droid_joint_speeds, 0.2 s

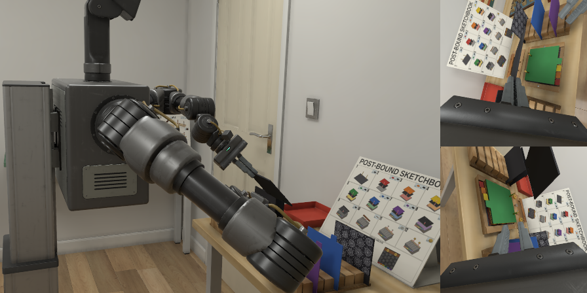R joints 47 50 -87 137 13 -57 -16, 473 -123 130, 74 49 -46, 53 -2 85, 20. L joints 91 38 -92 128 -48 -37 63, 541 82 219, 60 -51 -62, -72 1 -70, 3. Torso joints 737. Base. Camera -144 -1144 544, 41 89 -17, 91 -41 3

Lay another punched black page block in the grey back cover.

[1.34, 0.17, -0.42, 0.14, -2.00, 0.16, 2.59, 0.82, -0.37, -0.12, -0.02, 0.15, 0.34, -0.76, -0.52, 1.00, -0.002, 0.000, 0.000, 0.00]
